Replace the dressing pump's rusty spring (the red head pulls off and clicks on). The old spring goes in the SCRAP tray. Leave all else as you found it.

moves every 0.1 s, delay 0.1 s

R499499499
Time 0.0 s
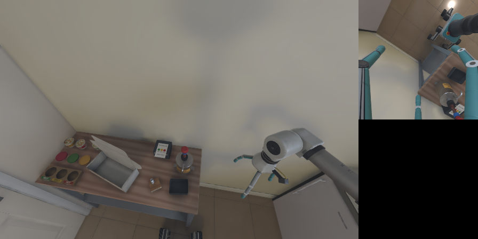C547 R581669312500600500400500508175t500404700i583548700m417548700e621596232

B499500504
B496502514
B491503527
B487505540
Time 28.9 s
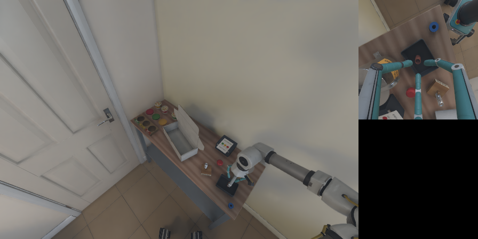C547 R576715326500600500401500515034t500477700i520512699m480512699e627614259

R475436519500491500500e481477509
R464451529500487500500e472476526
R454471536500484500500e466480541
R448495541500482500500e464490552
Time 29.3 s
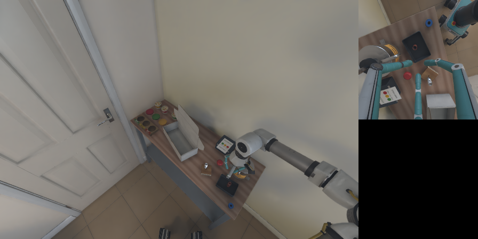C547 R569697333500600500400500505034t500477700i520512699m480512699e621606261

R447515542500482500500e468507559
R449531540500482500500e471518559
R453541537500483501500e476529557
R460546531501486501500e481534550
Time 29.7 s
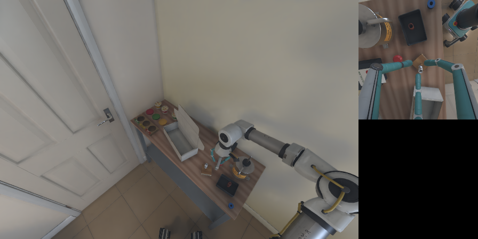C547 R553701346501600499401500486034t500477700i520512699m480512699e610605278

R468546525501489501500e484532541
R478540516501493501500e489526529
R487531508501496500500e494519518
R494519503501498500500e498511509
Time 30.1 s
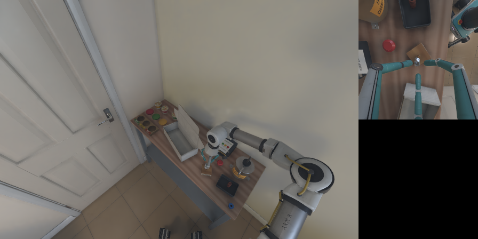C547 R544715353500600499403500474034t500477700i520512699m480512699e603614292

R497510500e501507504
hold
hold
hold
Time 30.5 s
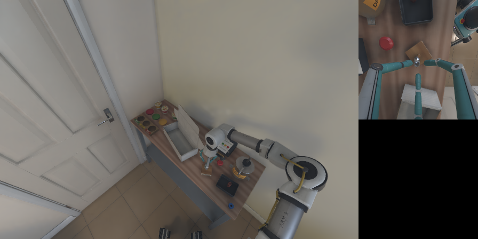C547 R543719354500600500404500473034t500477700i520512699m480512699e602616295

hold
R501503499
R503508500
R503516500
R502522500
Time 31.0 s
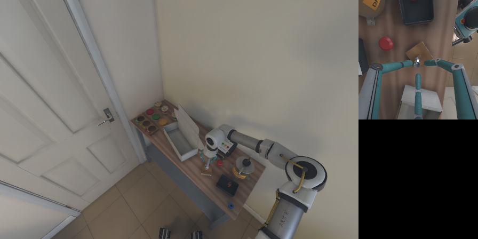C547 R544721354500600500404500473034t500477700i520512699m480512699e603617295

R500523499
R499520499
hold
R499506499
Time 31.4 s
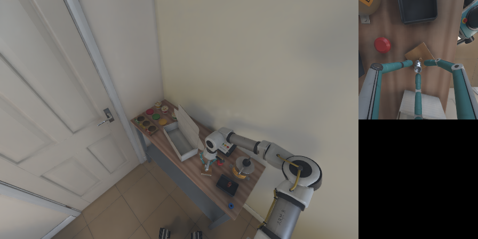C547 R544728354500600500404500473034t500477700i520512699m480512699e602619297

hold
hold
hold
Rt500503500i498499500m502499500
Rt500509500i493496500m507496500
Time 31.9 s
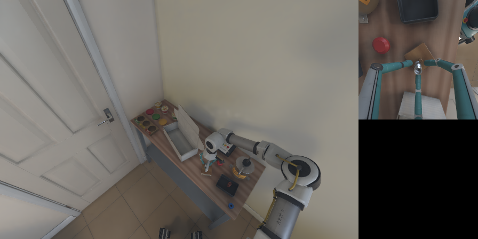C547 R544729354500600500404500473033t500477700i520512699m480512699e602620297

Rt500512500i490494500m510494500
Rt500506500i491495500m509495500
R499499499t500504500i496498500m500500501
Rt500505498i497498498m504498498
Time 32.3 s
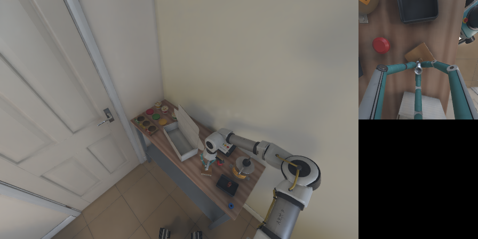C547 R544729354500600500404500473016t500486700i512507700m487508700e602620297

Rt500509497i492495496m509494496
Rt500507497i493496497m509494496
Rt500506498
hold
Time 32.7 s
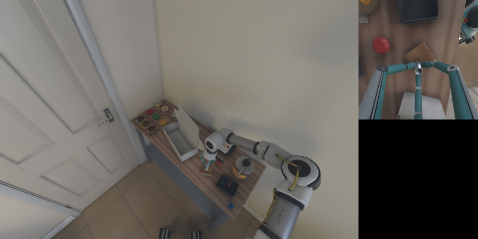C547 R544729354500600500404500473014t500488699i512507699m487508699e602620297

Ri492495497
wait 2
R499489499m509494497
R499479499
R500462499i491495497e506490489
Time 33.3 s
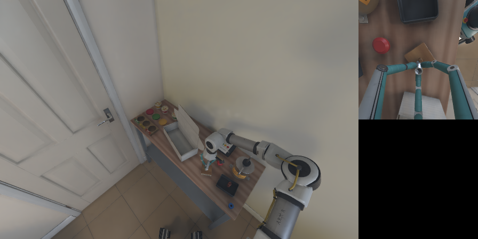C547 R544729354500600500404500473014t500488699i512507699m487508699e602620297

R503450498
R509440498
R515435497
R522435496e515484474
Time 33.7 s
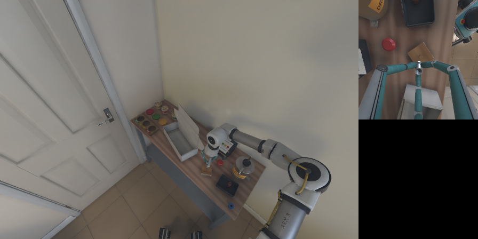C547 R545715354500600500404500473014t500488699i512507699m487508699e604615292

R529437495e518487472
R537441494e520491471
R543444494e520493471
R548448493e521496470
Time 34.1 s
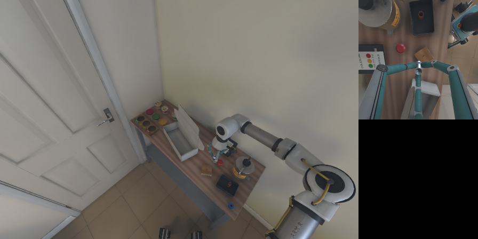C547 R554696353500600500404500473014t500488699i512507699m487508699e609609284

R552452493e520499472
R556458493
R559463493
R561468492
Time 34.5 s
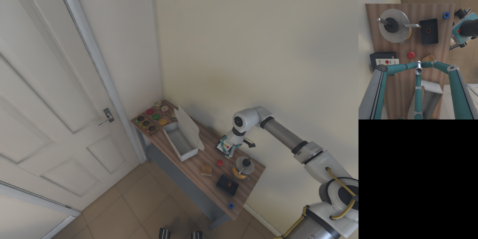C547 R570680352500600500404500473014t500488699i512507699m487508699e615608274

R563473491e519508477
R562481491e519512480
R558490492
R545500494
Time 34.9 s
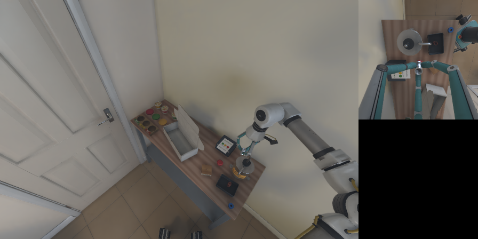C547 R590672350499600500404499473014t500488699i512507699m487508699e621610266

R531507496
R516511497
R507510498
R501507498
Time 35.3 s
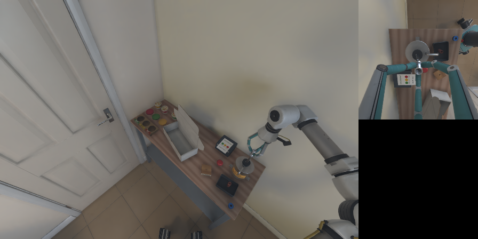C547 R602673349500600500404499473014t500488699i512507699m487508699e624613263

hold
hold
hold
hold
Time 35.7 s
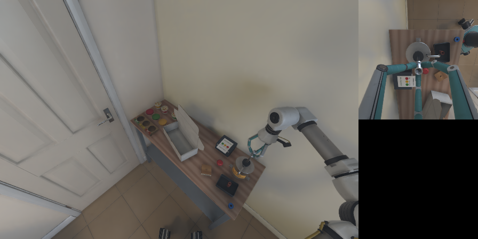C547 R603675348500600500404500473014t500488699i512507699m487508699e625614263

R498500499
R498501499
R498503500
R498505499
R499506499
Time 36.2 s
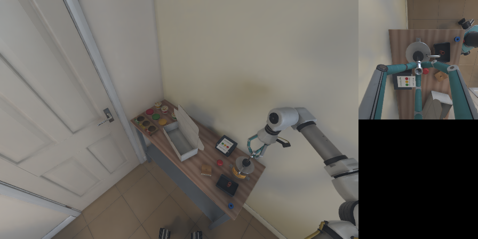C547 R602676349500600500404500473014t500488699i512507699m487508699e625614263

R499506499
R499505499
R499505499
R498505499
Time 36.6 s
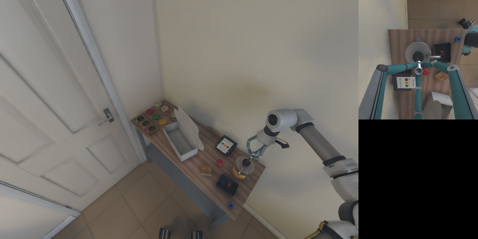C547 R602678349500600500404500473014t500488699i512507699m487508699e625614263

R498506499
R499505499
hold
hold
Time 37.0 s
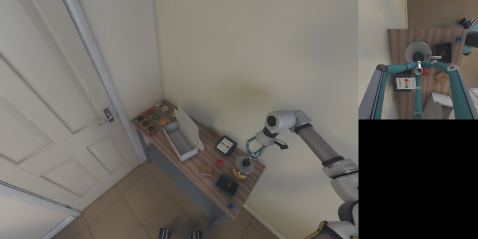C547 R602680349500600500404500473014t500488699i512507699m487508699e625615263

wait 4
R498498498
Ri491496497m510494496
hold
hold
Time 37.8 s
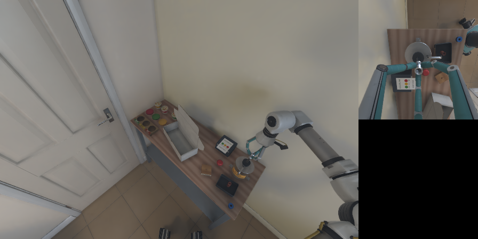C547 R602681348500600500404500473014t500488699i512507699m487508699e626615262

hold
R499506499
R499514499
R499524499
R499529499e508516501
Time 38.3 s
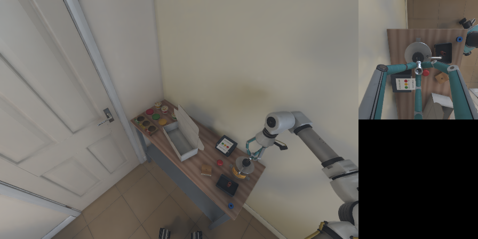C547 R602682348500600500404500473014t500488699i512507699m487508699e626616263

R499529498
R498525498
R498519499
R498513499
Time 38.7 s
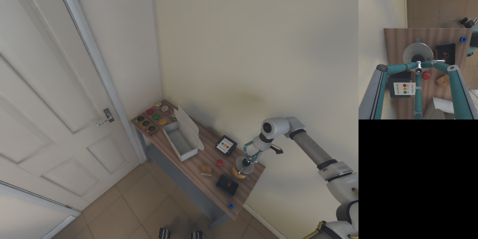C547 R602692348500600500404500473014t500488699i512507699m487508699e628620263

hold
R499503499
hold
hold
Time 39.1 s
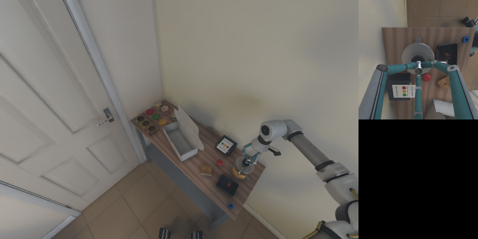C547 R602695349500600500404500473014t500488699i512507699m487508699e628621263

hold
Rt500504499i494496498m507495497
Rt500501499i498499499m502498499
Rt500499500i500501500m499500500
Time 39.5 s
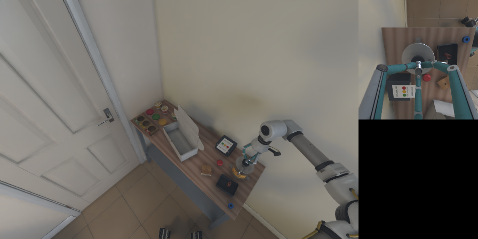C547 R602696349500600500404500473014t500488700i512507699m487507699e628621263

Rt500499500i501501500m499501500
Rt500499500i502501500m499501500
Rt500498500i502501500m498501500
Rt500493500i505503500m496503500
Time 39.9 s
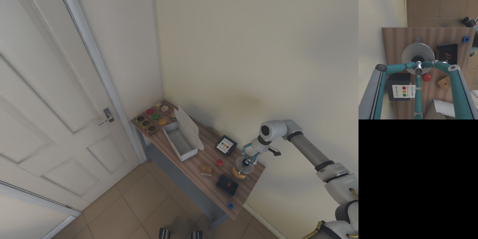C547 R602695349500600500404500473018t500486699i513508699m485509699e628621263

Rt500491500i506503500m494503500
Rm496502500
hold
hold
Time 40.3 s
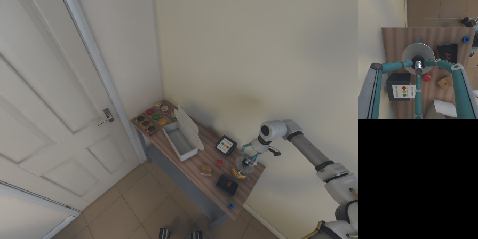C547 R602695349500600500404500473033t500477699i520512699m480512700e628621263

hold
R498488499t500495500i505503500m495503500
R498477499t500494500i506503500
R498463499
R498455497
R495459491
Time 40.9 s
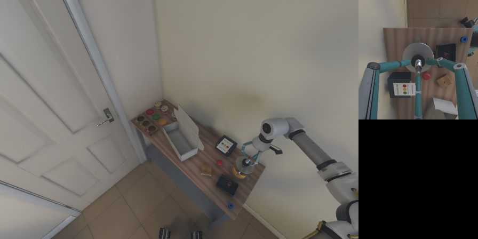C547 R602690349500600500404500473045t500471700i525514699m475514700e627619263

R490469482e502496489
R482488467e510506480
R475505455e517515472
R471521448
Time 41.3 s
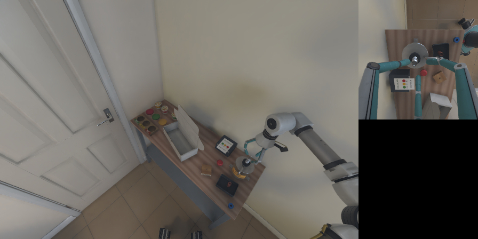C547 R600680344500600500404500473046t500471700i526515699m475514700e627616259

R470530445
R470536446
R470540447
R471543449
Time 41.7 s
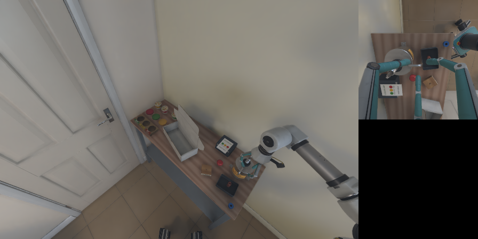C547 R592688328500600500404501473046t500471700i526515699m475514700e633622250

R472546451e516536479
R473548453e514537482
R474551455
R476553458
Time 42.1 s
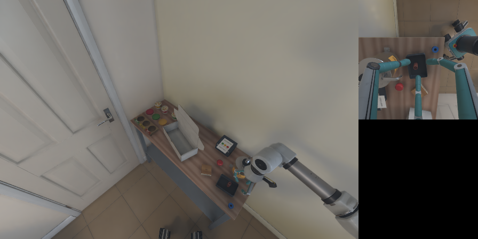C547 R583702313500600500404500473046t500471700i526515699m475514700e638632243

R478555461
R481554468
R485552475
R490543485
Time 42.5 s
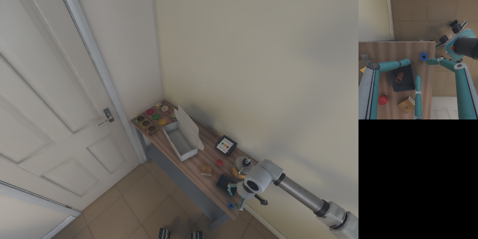C547 R576720300500600500404500473046t500471700i526515699m475514700e640640241

R494532491
R497519496
hold
hold
